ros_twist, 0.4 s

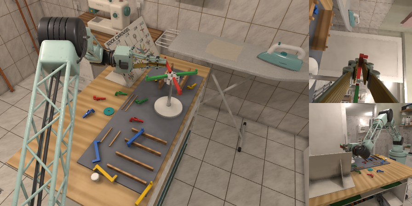R 975 -81 1083, 13 -99 0, -3 0 100, 13. Base. Camera 70 -247 1726, 68 15 -72, 24 -97 3

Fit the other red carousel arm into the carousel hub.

twist: {linear: {x: 0.000, y: 0.000, z: 0.000}, angular: {x: 0.00, y: 0.00, z: 0.00}}
gripper: {position: 0.025}
cmd_vel: {linear: {x: 0.000, y: 0.000}, angular: {z: 0.000}}
